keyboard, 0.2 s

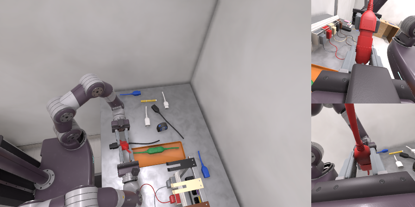R -97 822 308, -24 -7 97, 96 13 25, 34. L -117 873 358, 24 7 -97, -96 -13 -25, 34. Base. Camera 1905, 5 82 58, 100 -6 0

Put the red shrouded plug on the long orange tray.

R> a1 f3 w1 x34 L> x34
